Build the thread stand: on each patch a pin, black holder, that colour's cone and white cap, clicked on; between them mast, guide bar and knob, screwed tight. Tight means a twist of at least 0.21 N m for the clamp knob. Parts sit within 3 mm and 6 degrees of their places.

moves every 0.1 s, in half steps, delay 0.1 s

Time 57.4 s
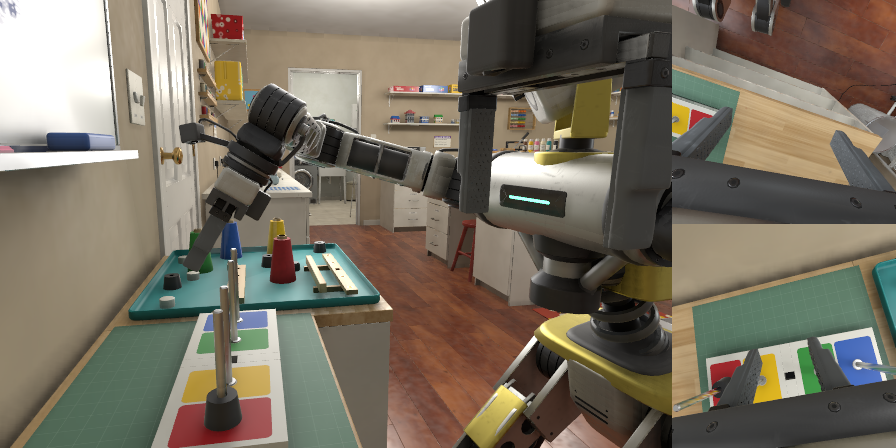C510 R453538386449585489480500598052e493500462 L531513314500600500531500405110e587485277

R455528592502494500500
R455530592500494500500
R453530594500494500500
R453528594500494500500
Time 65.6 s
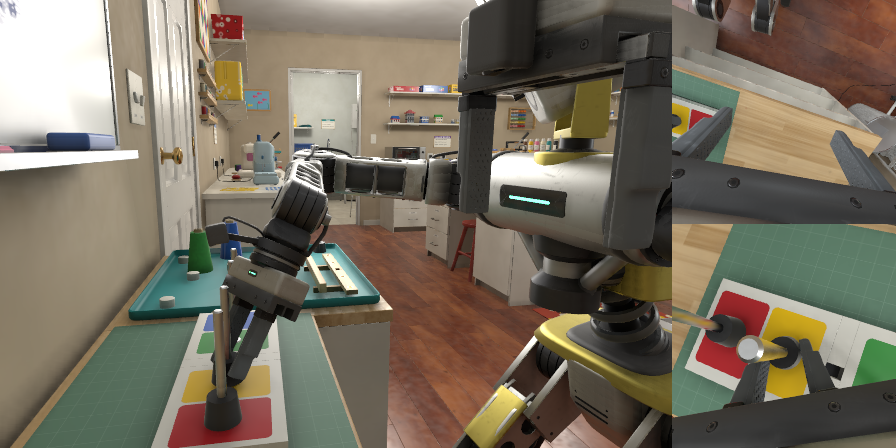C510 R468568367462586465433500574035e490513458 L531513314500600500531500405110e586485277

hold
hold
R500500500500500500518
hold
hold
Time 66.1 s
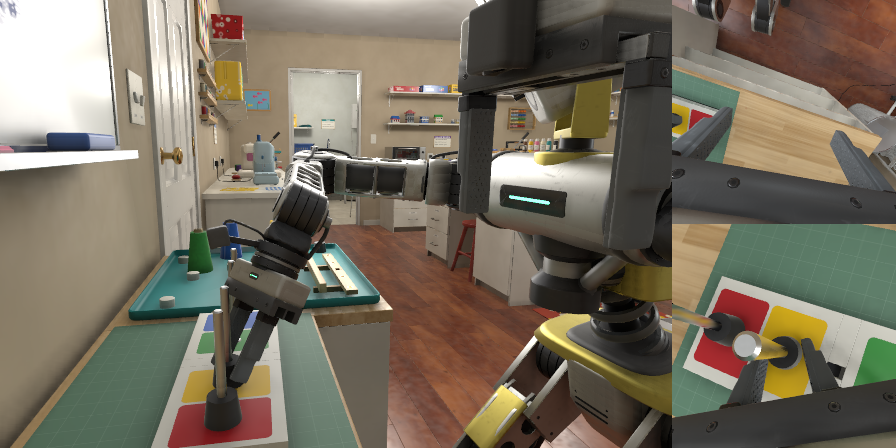C510 R468568367461585465433500574052e490513458 L531513314500600500531500405110e586485277

hold
R500482500e502484500
R500452500e502470498
R500422500e504462500
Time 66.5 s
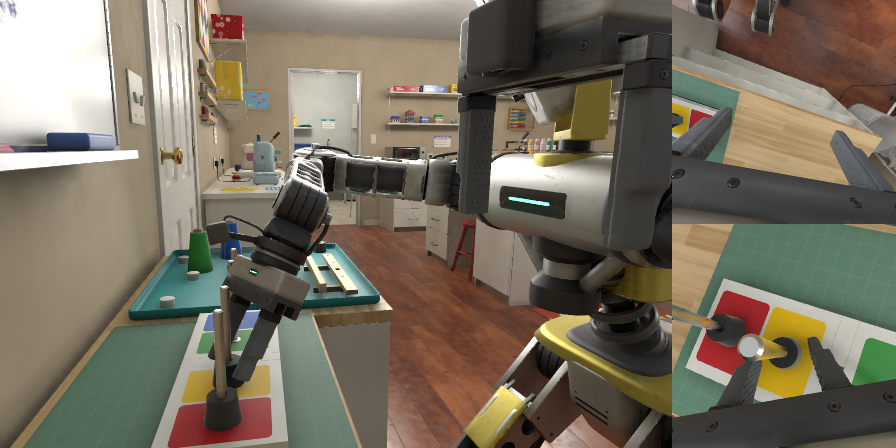C510 R468565367461585465433500574053e490512458 L531513314500600500531500405110e586486277

R498402500e506454498
R498398510e510452504
R499398526500504500500e513454521
R495422556500508500500e516468543
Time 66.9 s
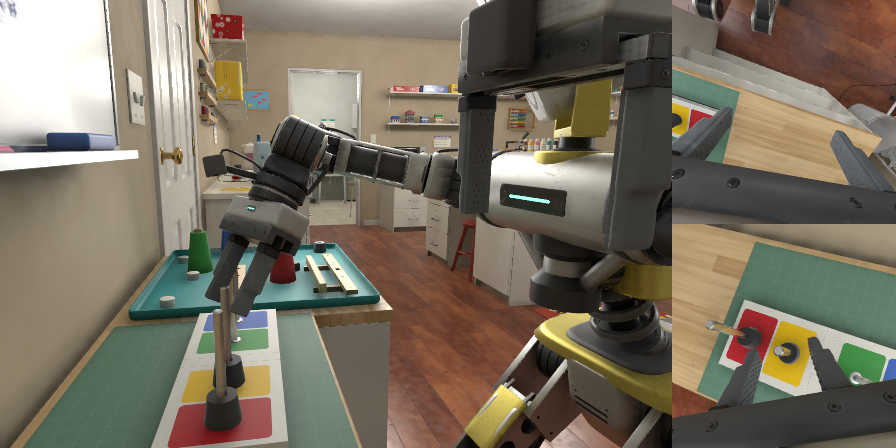C510 R468544369461585465433500575053e491503459 L531513314500600500531500405110e587485277

R492454586500510498500e521484571
R491478606500512498500
R491490612500514500500
R491498612502514500500
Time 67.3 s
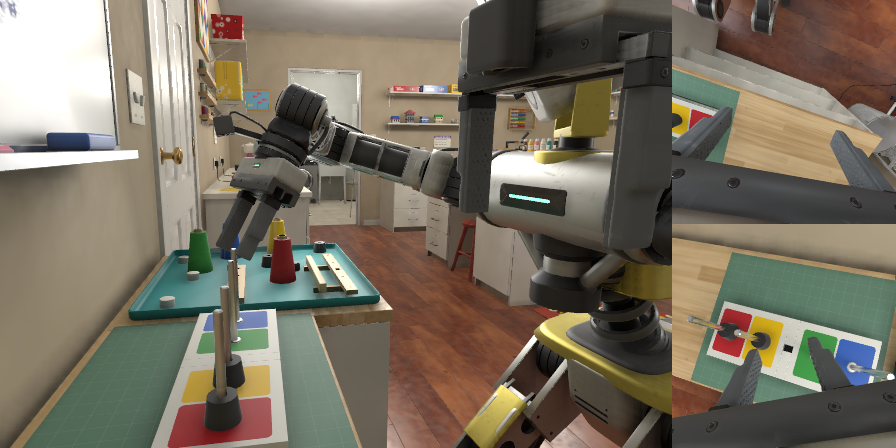C510 R466535388459586468440501580053e496499474 L531513314500600500531500405110e587485277

R491502610502514500500
R493504610500514500500
R493506612500514500500
R491510612502514500500
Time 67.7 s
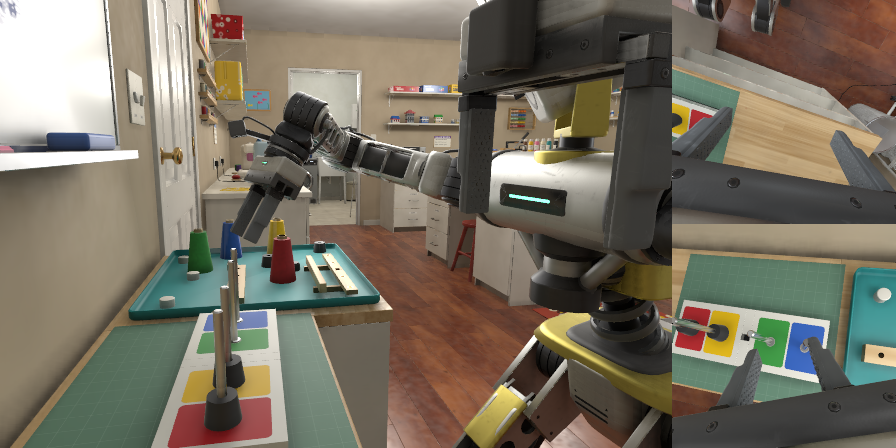C510 R465535412455585473449500586053e506503493 L531513314500600500531500405110e587485277

R491512610502514498500
R491514610500514498500
R493514610500512500500
R493512610500512500500
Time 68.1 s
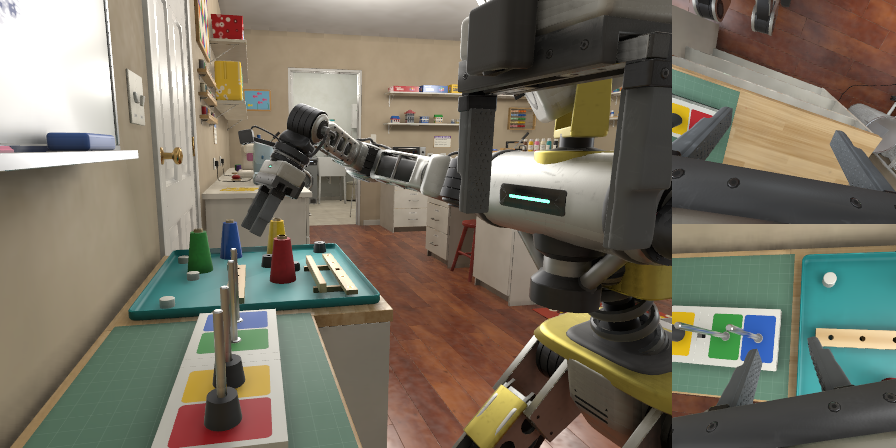C510 R463538437453586478458500591053e519510508 L531513314500600500531500405110e587485277

R491512610502514500500
R491514612502514500500
R491514612500514500500
R491512612500514500500
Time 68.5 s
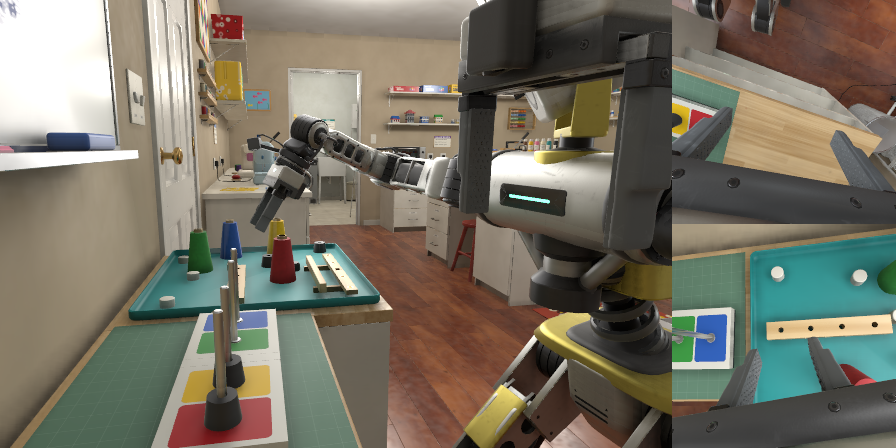C510 R461541461451586483467500594053e535515518 L531513314500600500531500405110e587485277

R493512610500514500500e549522516 Le502500500
R493512610500514500500e544526510
R491514610502514500500e540518510
R493524606502514500500e534512506
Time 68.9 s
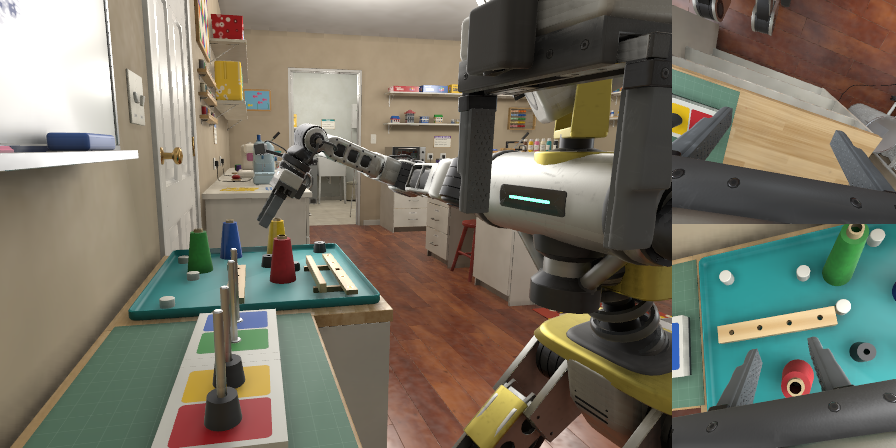C510 R459543485450586487477501597053e547520521 L531513314500600500531500405110e587485277

R493540598500512500500
R494560588500512500500
R494578576502510500500
R495574562502508500500
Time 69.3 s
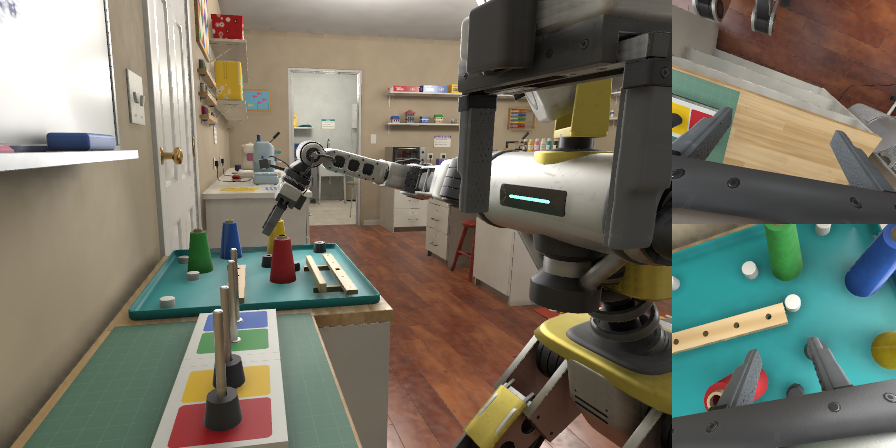C510 R458554506449586492486500599053e554523523 L531513314500600500531500405110e587485277

R498560548500506500500
R499538528500504500500
R499516512
hold
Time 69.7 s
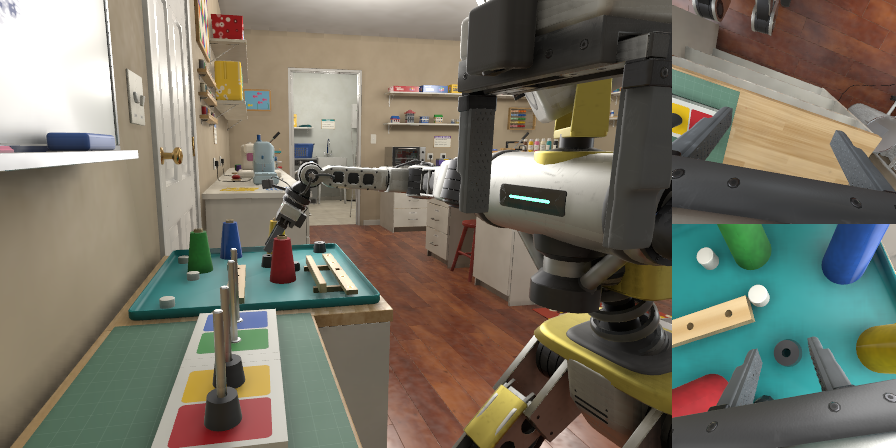C510 R457565514449586494489500599053e557523523 L531513314500600500531500405110e587485277

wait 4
R500498498
hold
hold
hold
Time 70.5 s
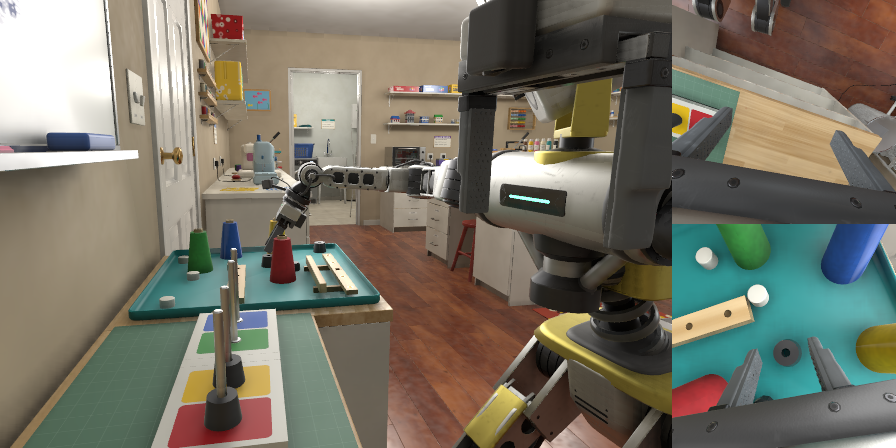C510 R457565514449586495489500599053e557523523 L531513314500600500531500405110e587485277

R500518500
R500534500
R502538500
R502530500e504506500
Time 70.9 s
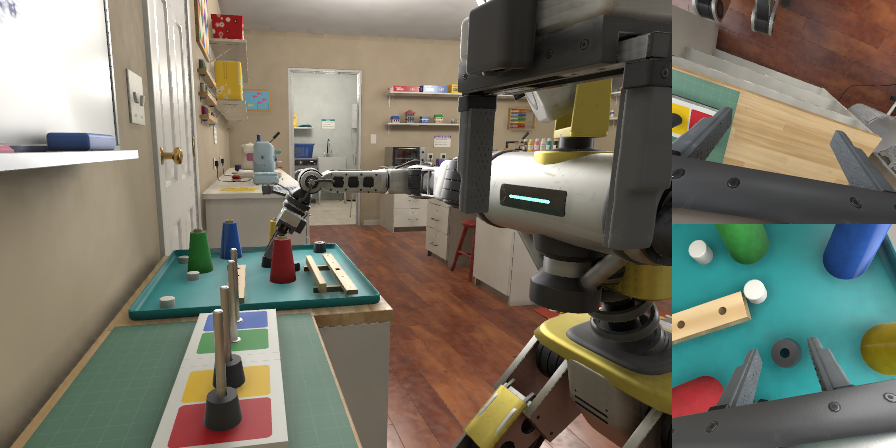C510 R457570514449586495489500599053e557523523 L531513314500600500531500405110e587485277

R500520500
hold
R500502500
R500502500500500500460
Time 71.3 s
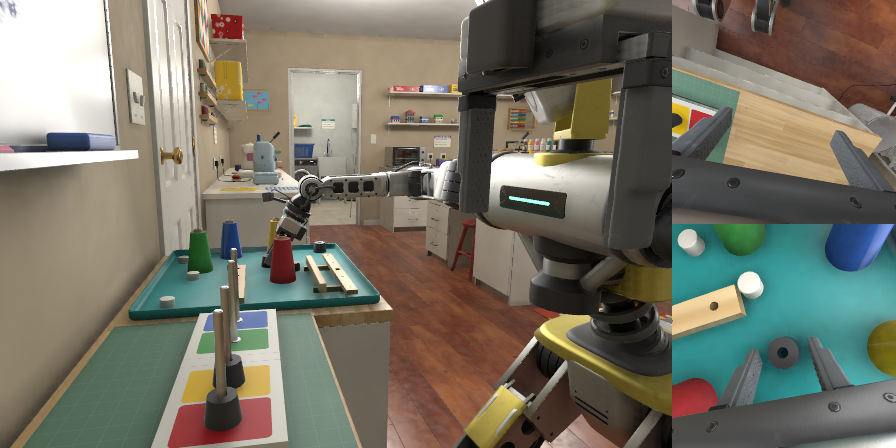C510 R457573514449586495489500599053e557523523 L531513314500600500531500405110e587485277

R500502500500500500460
R500500500500500500460
R500500500500500500490
R500494498500500500490
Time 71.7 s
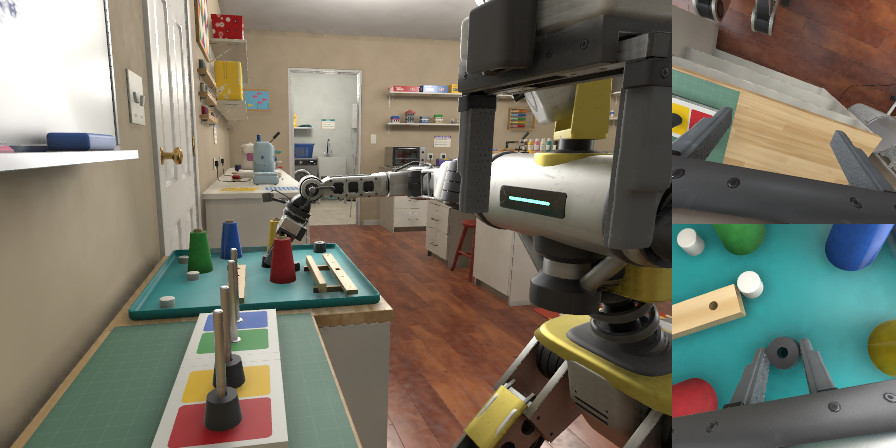C510 R457573514449586495489500599034e557523523 L531513314500600500531500405110e587485277

R501470488500500500490
R501442474
R502420460
R502410450
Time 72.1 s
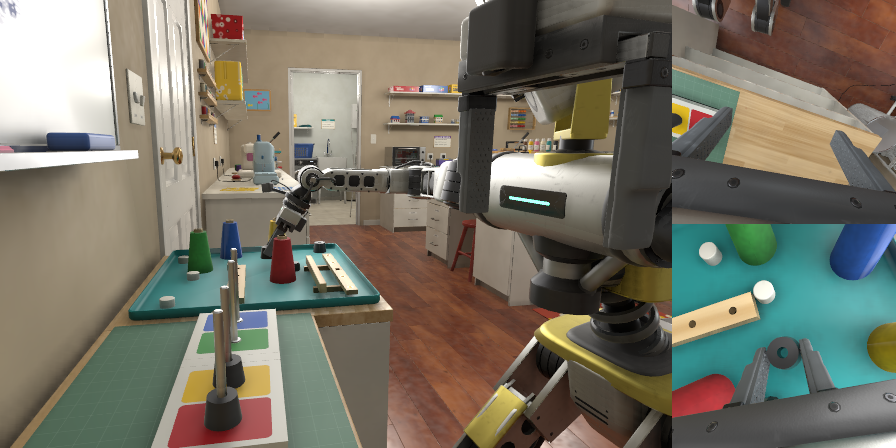C510 R457565510449586495489500599034e557523523 L531513314500600500531500405110e587485277

R503412436
R504422424
R502440412
R503456400
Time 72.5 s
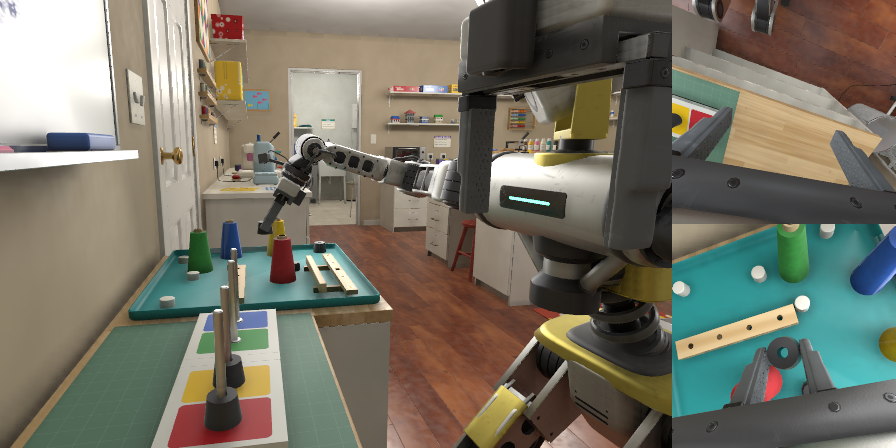C510 R458547496449586495489500599034e552521522 L531513314500600500531500405110e587485277

R505470394
R505480392
R505484390
R505484390e433476471
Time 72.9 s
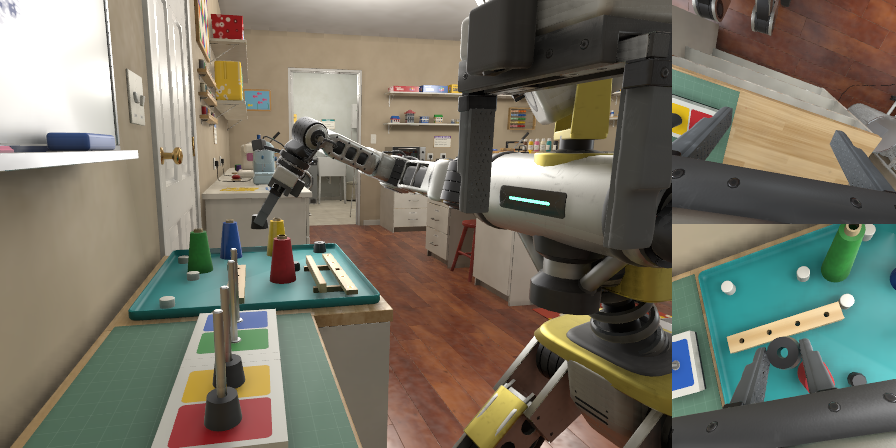C510 R459540473449586495489499599034e541518520 L531513314500600500531500405110e587485277

R505484392e432468465
R505484390
R505482390
R505484390
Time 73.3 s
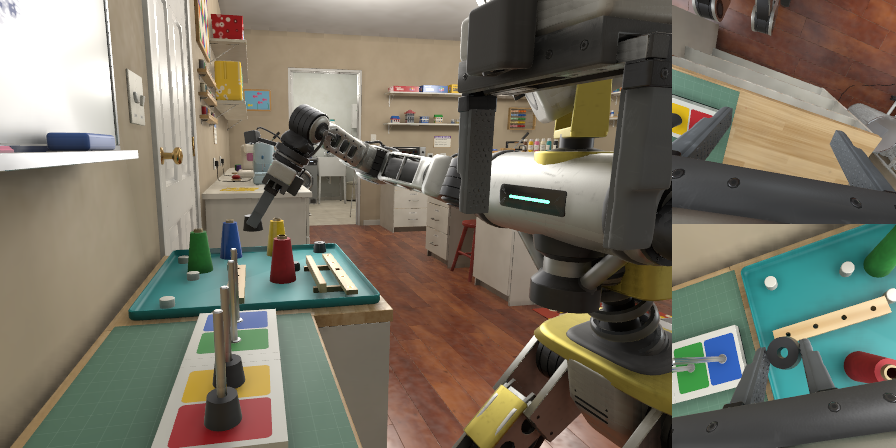C510 R460537449449586495489499599034e526511513 L531513314500600500531500405110e587485277

R505484392
R505486392e433462427
R505490390
R505494390
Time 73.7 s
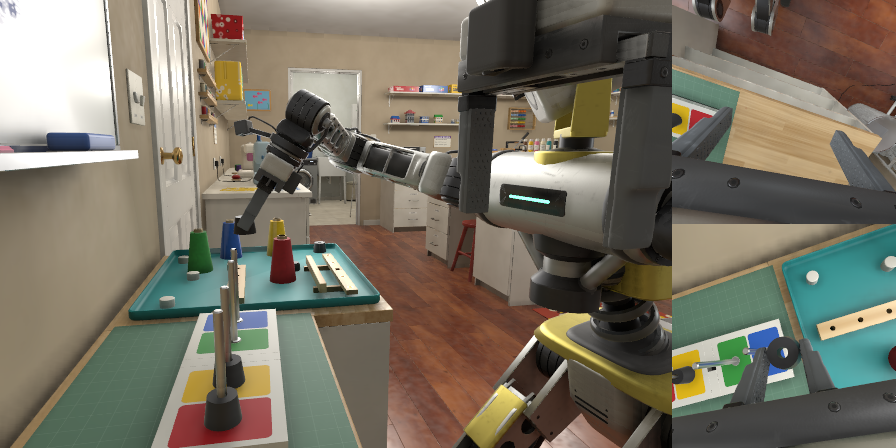C510 R462534425449586495489500599034e509504498 L531513314500600500531500405110e587485277

R505502390
R505508394
R504514416
R503516442
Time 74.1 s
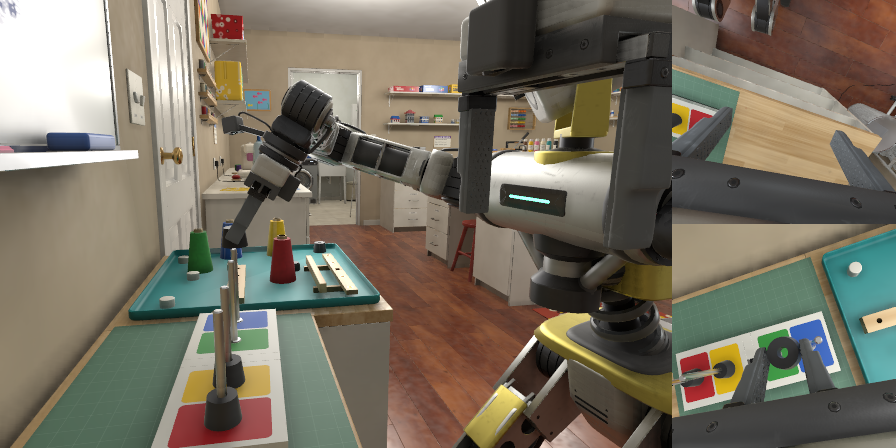C510 R463534402449586495489499599034e498499478 L531513314500600500531500405110e587485277

R501510470e493494474
hold
hold
hold
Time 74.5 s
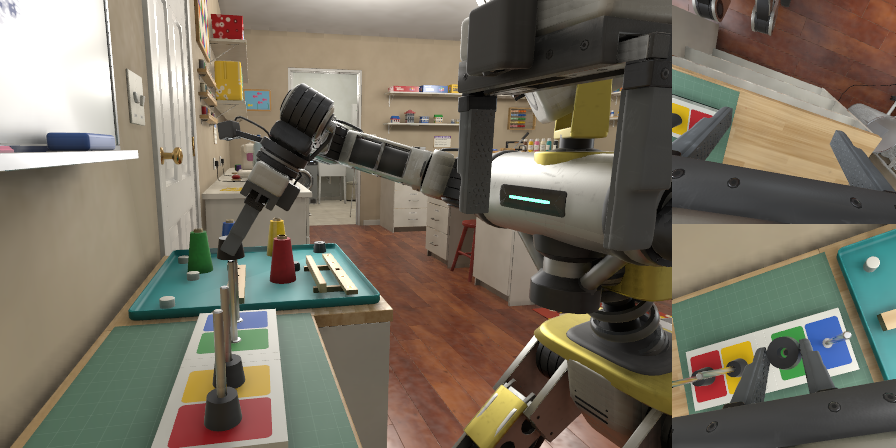C510 R463536396449586495489500599034e495498470 L531513314500600500531500405110e587485277

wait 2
R500504500
R500508500
R500510500
R500512500
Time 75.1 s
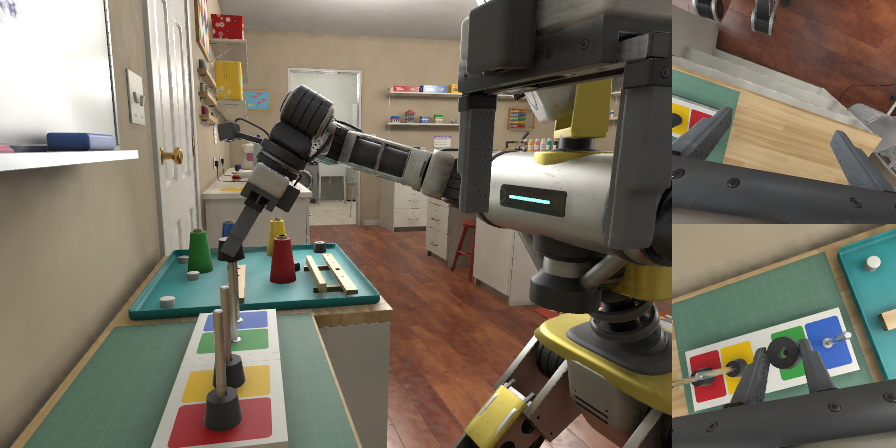C510 R463537396449586495489500599034e495498471 L531513314500600500531500405110e587485277

R500518500
R500522500
R500514500
R500504500
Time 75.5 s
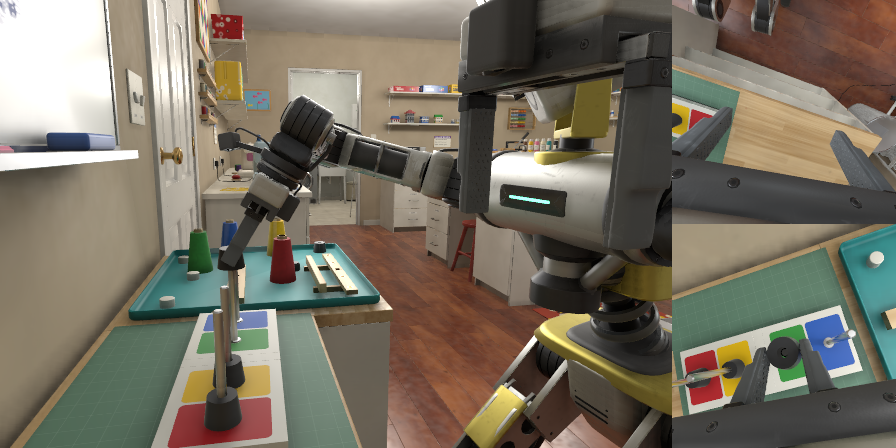C510 R463541396449586495489500599034e495500471 L531513314500600500531500405110e587485277

hold
hold
R500522500
R500546500
R498564500
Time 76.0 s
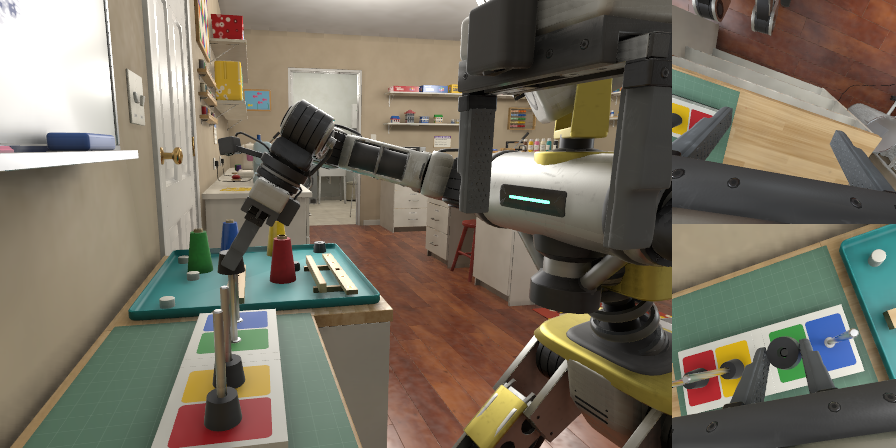C510 R463543396449586495489500599034e495501471 L531513314500600500531500405110e587485277

R500572500
R500576500
R500574500
R500560500e496524496
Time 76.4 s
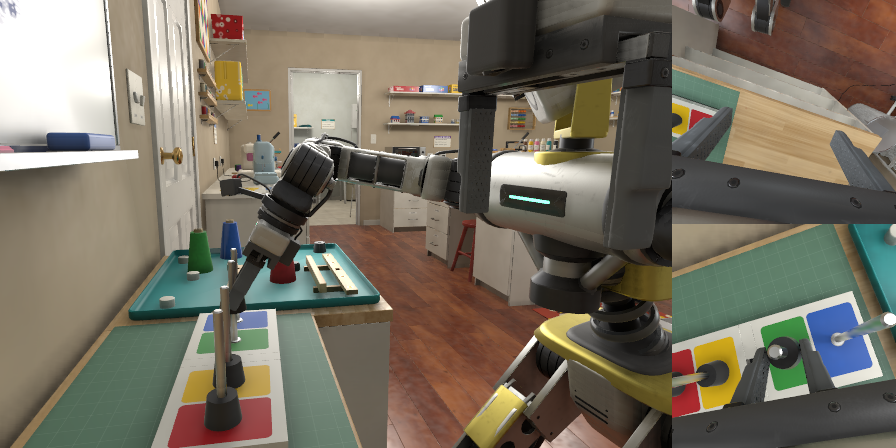C510 R463558396449586495489500599034e493508471 L531513314500600500531500405110e587485277

R500542500e498512498
R500522500
hold
R502500500
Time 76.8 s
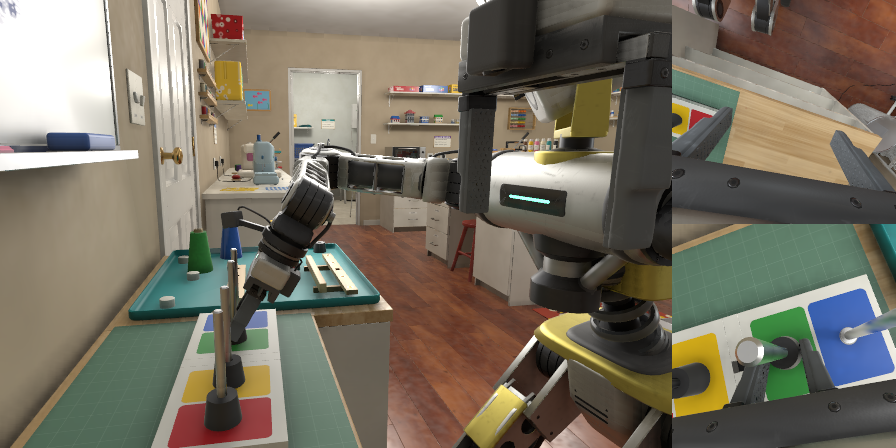C510 R463568396449586495489500599034e493512471 L531513314500600500531500405110e587485277

hold
R500500500500500500518
hold
hold
hold
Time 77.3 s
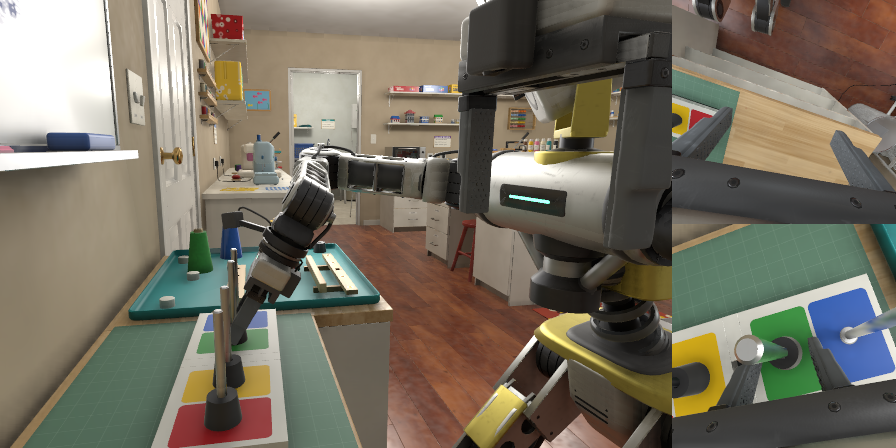C510 R463568396449586495489500599052e493512471 L531513314500600500531500405110e587485277

R500496500
R500470500
R500438500
R500412500
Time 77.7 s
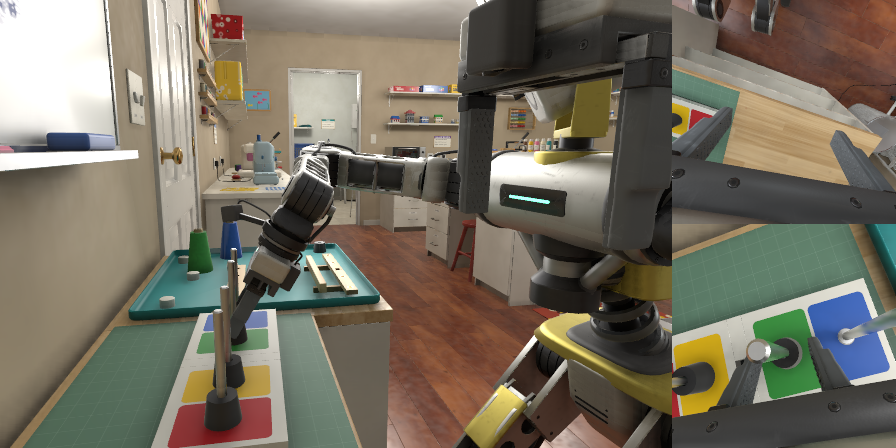C510 R463563396449586495489500599052e493511471 L531513314500600500531500405110e587485277

R500398502
R500394504
R501400514e515450511
R508428546500496500500e524472545
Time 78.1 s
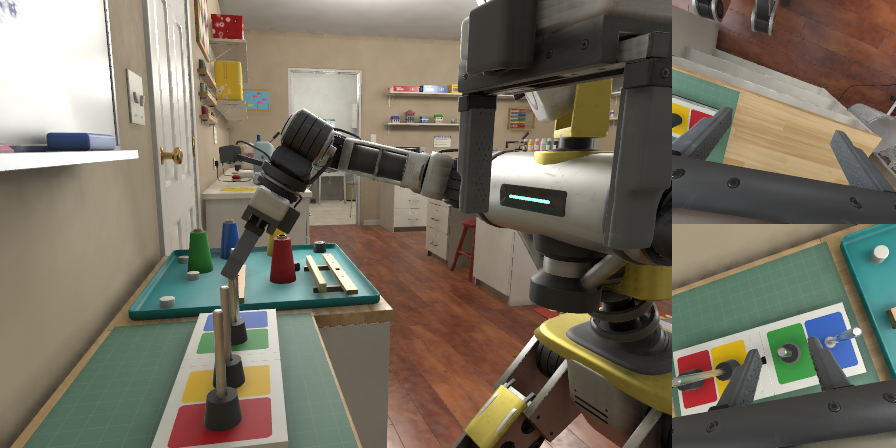C510 R463542397449586494489500599052e494502472 L531513314500600500531500405110e587485277

R512460581500492500500e536496582
R515488601500490500500
R517502603500490500500
R517510603500490500500
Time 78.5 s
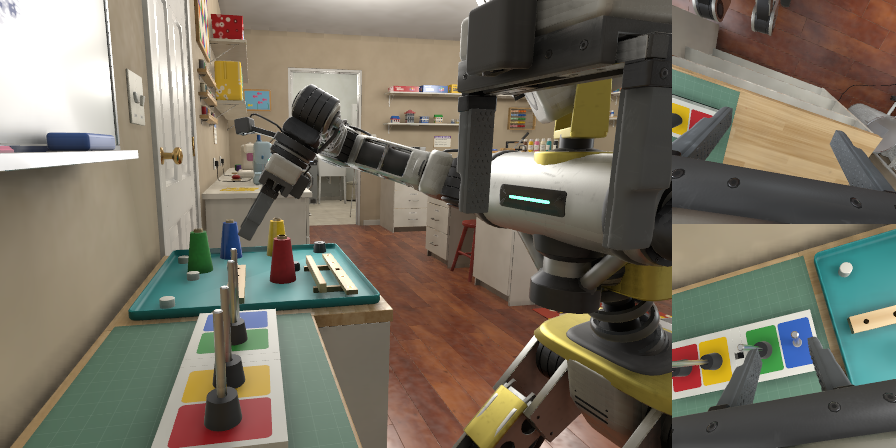C510 R466534414449586491483500599052e502500487 L531513314500600500530500405110e587485277

R515512603500490500500
R515512605500490500500
R517512605502490498500
R517512605502490498500
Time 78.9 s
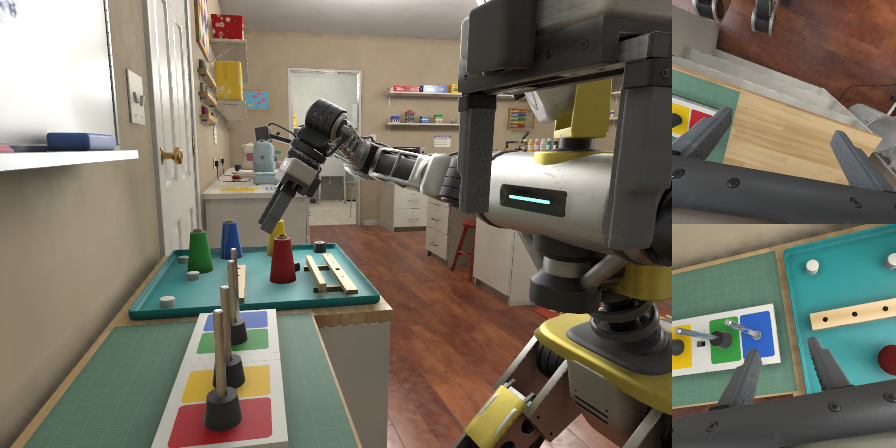C510 R469537437450585487475500597052e519508507 L531513314500600500531500405110e587485277

R517512603500490500500
R517512605500492500500
R519510605500492500500
R519510603500490500500e593542521
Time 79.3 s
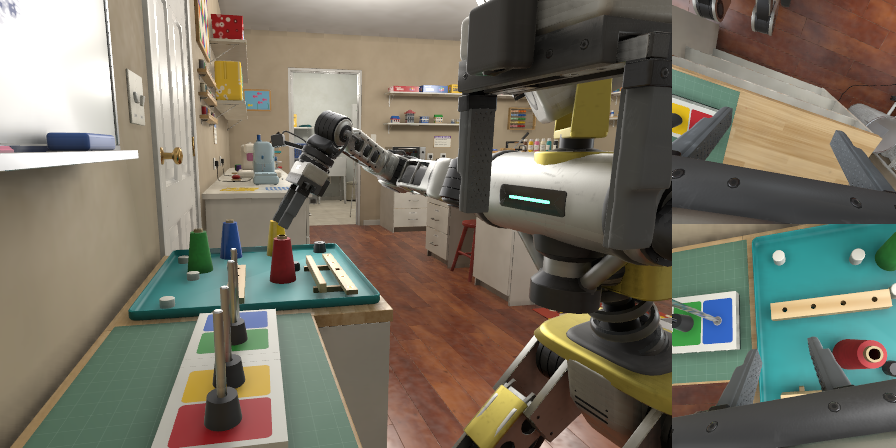C510 R473539460451586484469500595052e541517520 L531513314500600500531500405110e587485277

R517512605502490500500
R517512605502490500500
R517512605502490498500
R517510603500490500500
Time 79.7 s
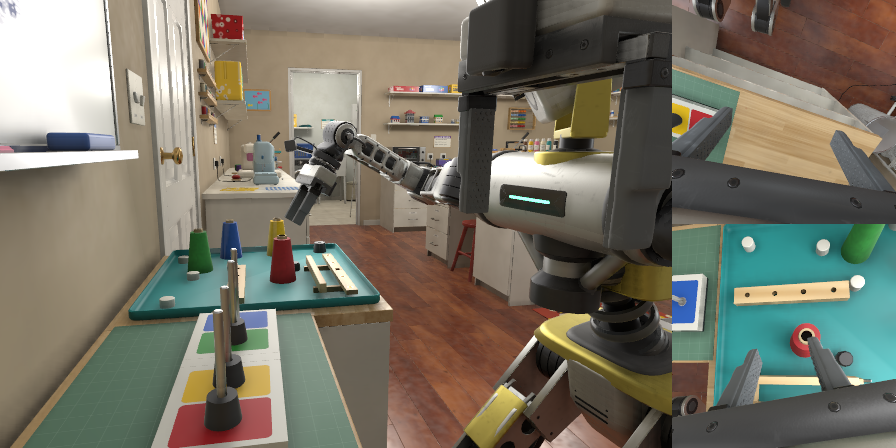C510 R477541483452586480462500592052e560525523 L531513314500600500531500405110e587485277

R517512603500490500500e544520496
R517512605502490500500e530520495
R517512605502490500500e522514495
R517510603500490500500e514510497
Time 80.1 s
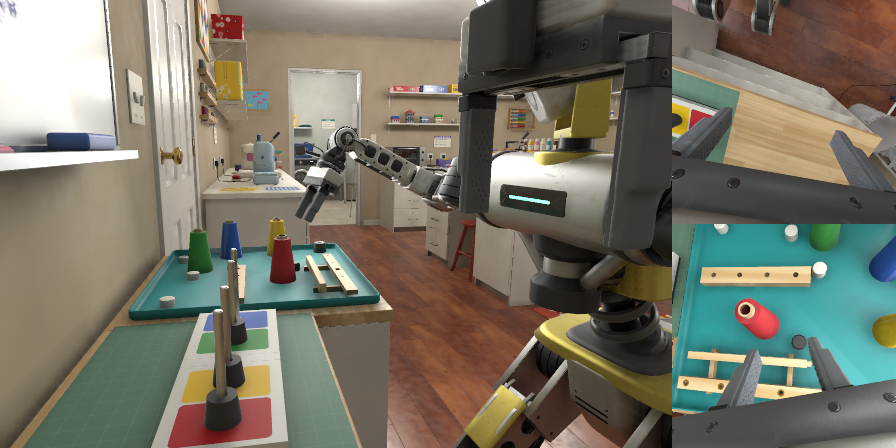C510 R481544506454586476455500589052e570530522 L531513314500600500531500405110e587485277

R517510603500490500500e502500500
R517512605502490500500e496496502
R517512603502490500500e490496502
R517522599502490500500
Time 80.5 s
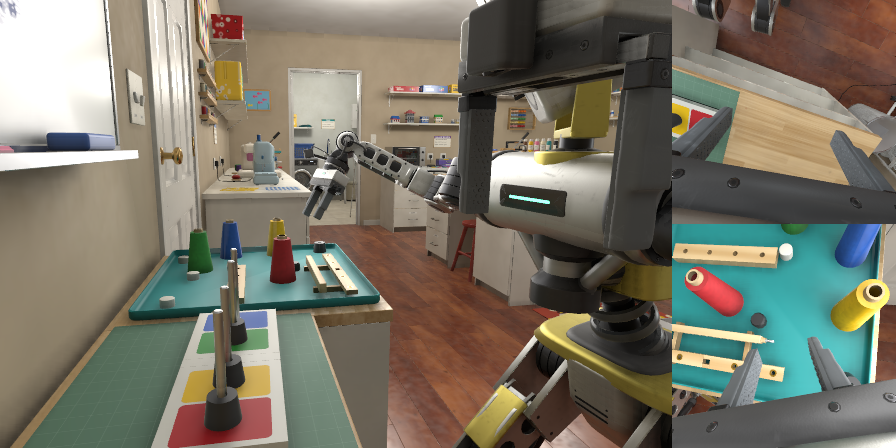C510 R485546528456585473448500585052e571530522 L531513314500600500531500405110e587485277

R514536591502490500500
R512558579502492500500
R511574567502494500500
R508568548502496498500
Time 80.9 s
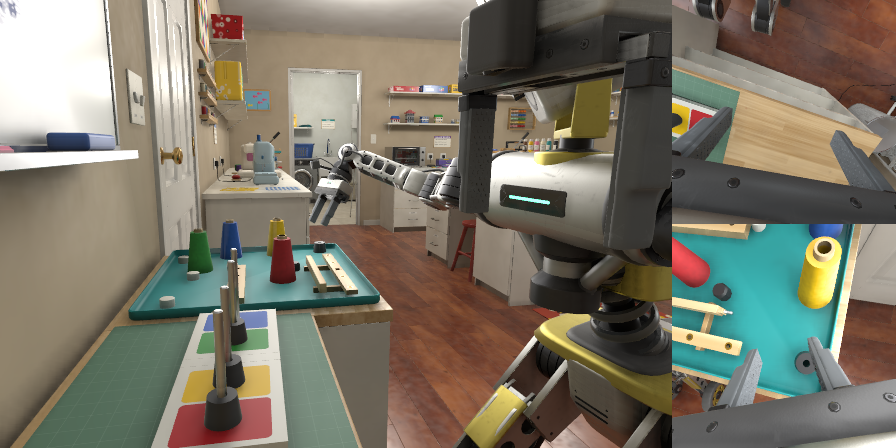C510 R488556547458585470442500582052e568529522 L531513314500600500531500405110e587485277

R505552528e488508499
R501528512
R500510504
hold
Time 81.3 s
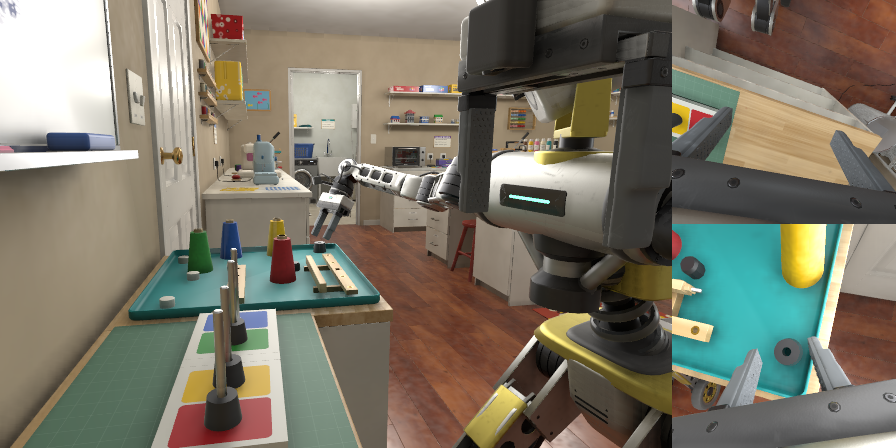C510 R489565553459586469441500581052e566530522 L531513314500600500531500405110e587485277

hold
R498510500
R498522500
R498524500
R500520500
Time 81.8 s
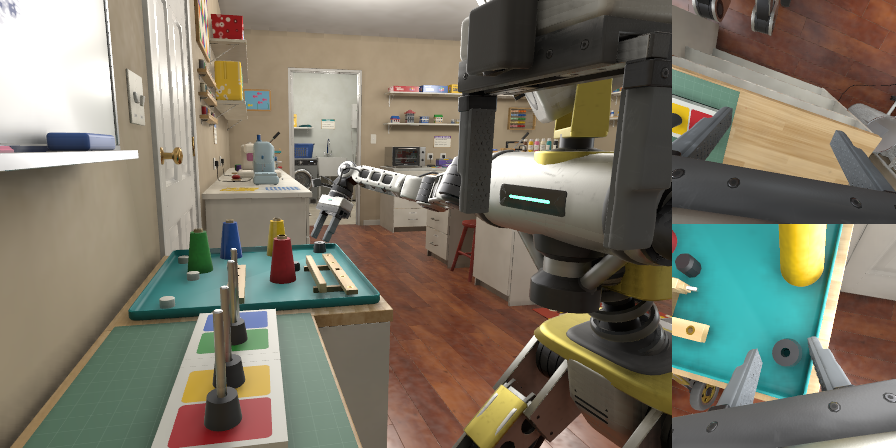C510 R489568553459586470441500581052e566530522 L531513314500600500531500405110e587485277

R500512500
R500506500
hold
hold
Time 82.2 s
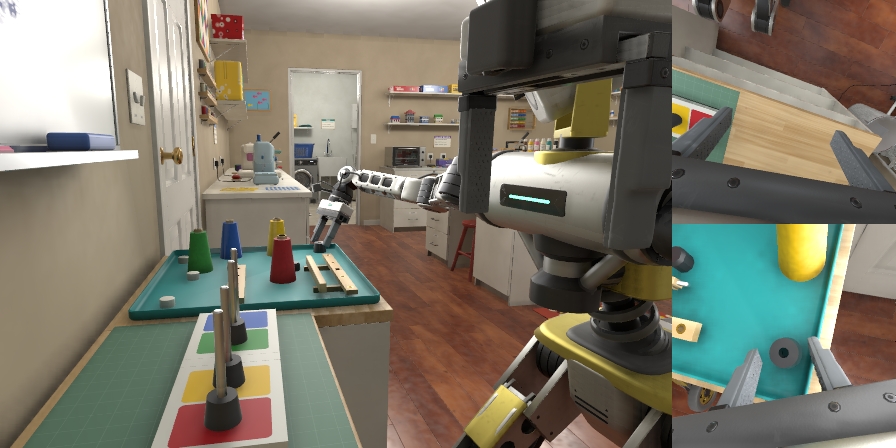C510 R489571553459586470441500581052e566531522 L531513314500600500531500405110e587485277

R500500500500498502460
R500500500500498502460
R500500500500500500465
hold
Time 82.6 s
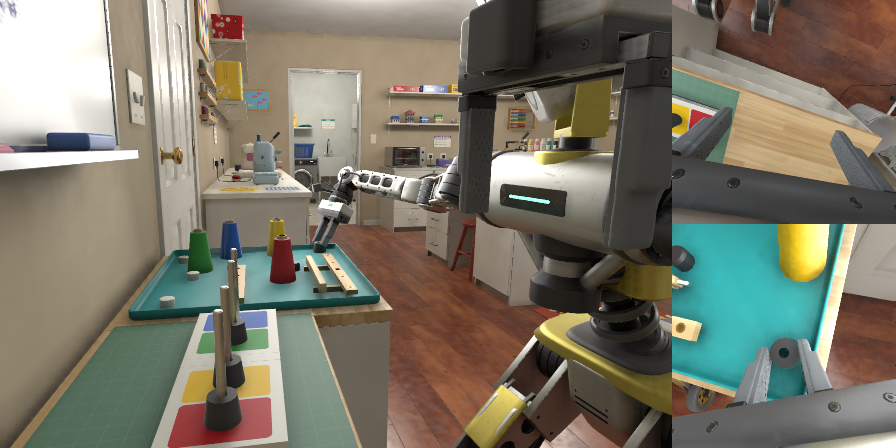C510 R489571553458585469441500580031e566531522 L531513314500600500531500405110e587485277

R500496498
R499472488
R495444476
R492424460e506496500
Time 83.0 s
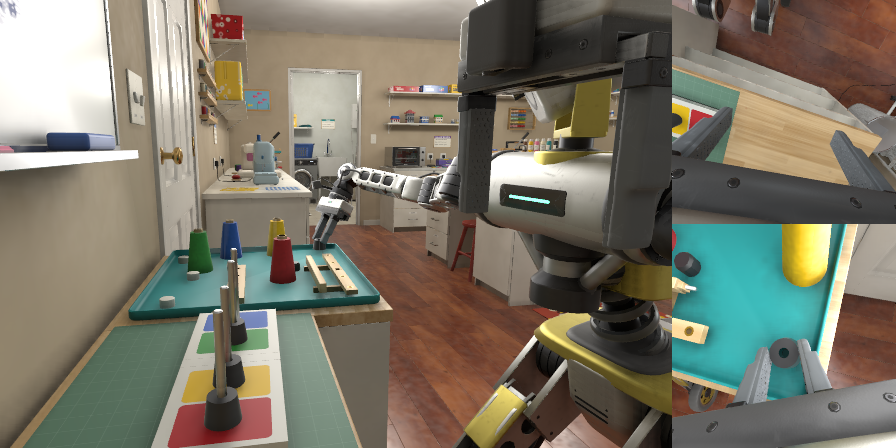C510 R488567551458586470441500581031e567531522 L531513314500600500531500405110e587485277

R489418443
R486426427
R482440415
R479458407e500502500
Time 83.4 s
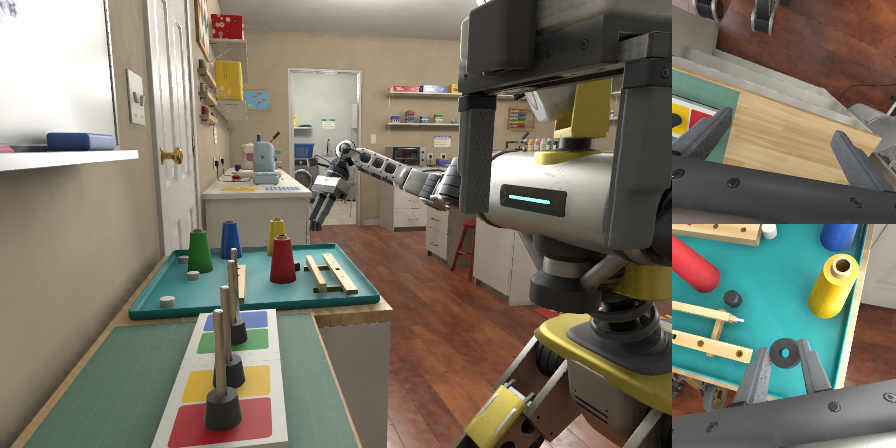C510 R486550537458586470441499581031e568529522 L531513314500600500531500405110e587485277

R477472399e496504500
R479480397e496502500
R479480397e488496501
R477480397e482496501
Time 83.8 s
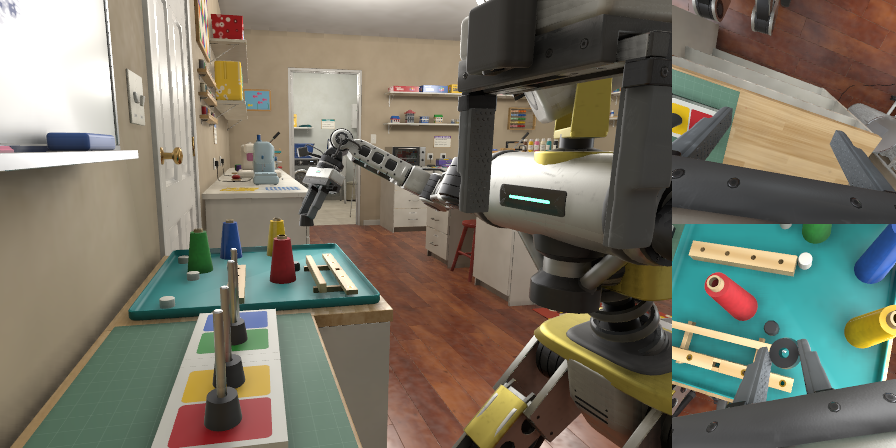C510 R481544516458586470441499581031e568529522 L531513314500600500531500405110e587485277

R477482395
R479482395
R479484397
R479484397
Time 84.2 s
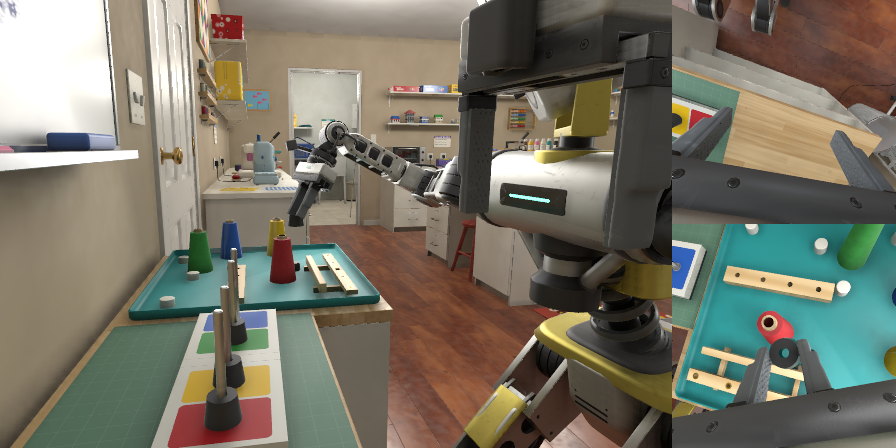C510 R476540493458586470441499581031e563527523 L531513314500600500531500405110e587485277

R479486397
R477486397
R477488395
R479488395
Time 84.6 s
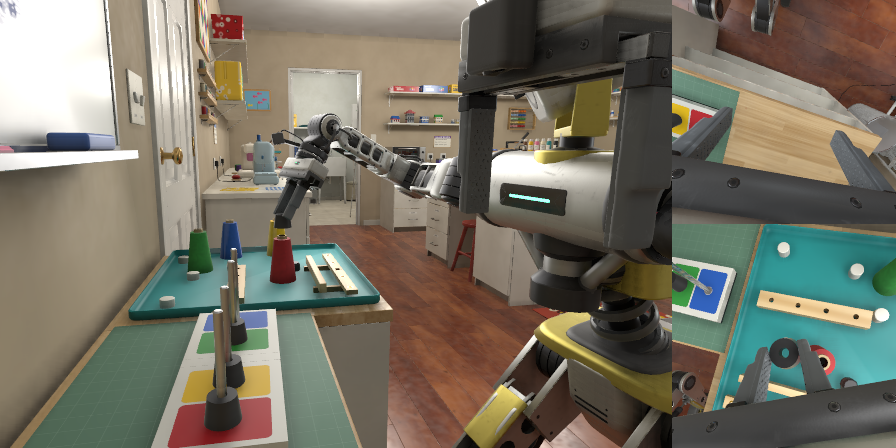C510 R471537470458586470441500581031e551521522 L531513314500600500531500405110e587485277

R479488397
R479488397
R477488395
R477488395
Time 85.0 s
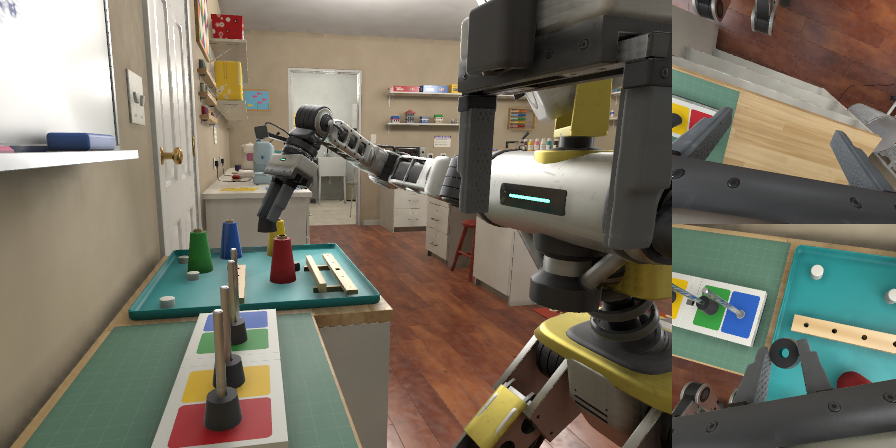C510 R467535447459586470441500581031e534515517 L531513314500600500531500405110e587485277

R477488397e423460446
R479490397
R481492401
R484504419
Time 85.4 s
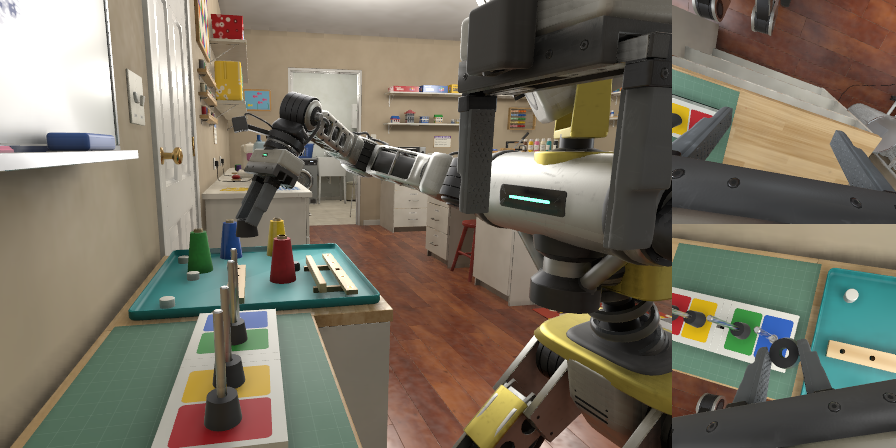C510 R462532424459586470441500581031e516506505 L531513314500600500531500405110e587485277

R489508443
R493506472
hold
hold
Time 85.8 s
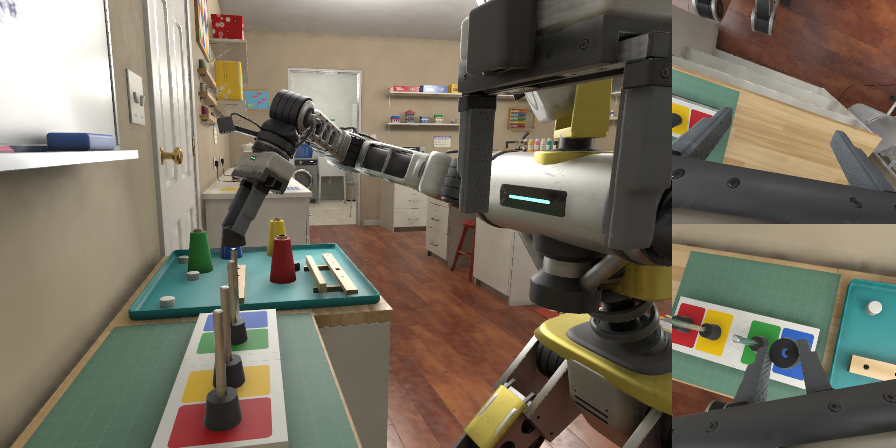C510 R460534414458586470441500581031e508504496 L531513314500600500530500405110e587485277

hold
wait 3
R500500502
hold
hold
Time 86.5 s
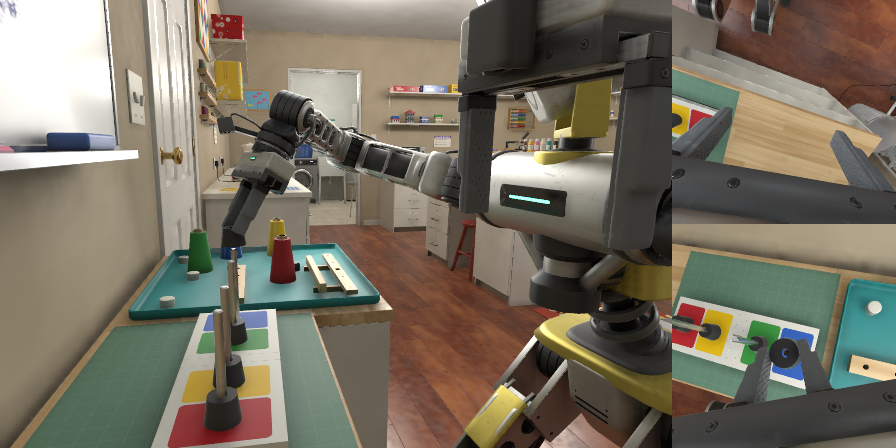C510 R460534414458586470441500581031e508504496 L531513314500600500531500405110e587485277

hold
R500504500
R500508500
R500512500
R500514500
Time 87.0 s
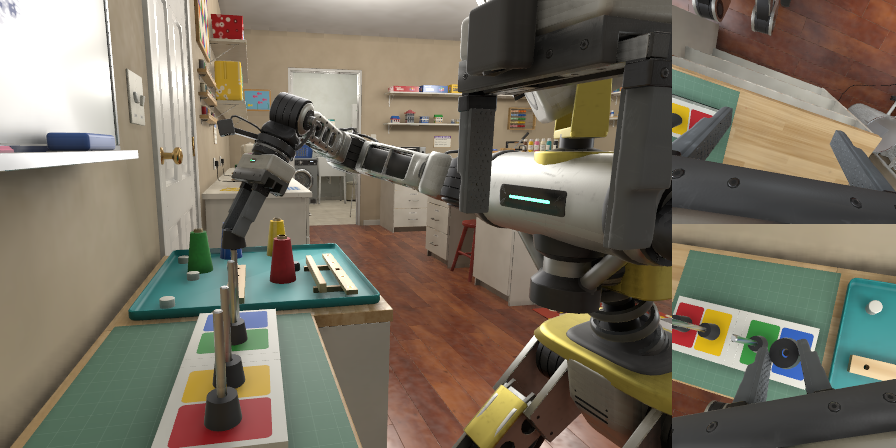C510 R460535414458586469441500581031e508504497 L531513314500600500531500405110e587485277

R500518500
R500520500
R500514500
hold
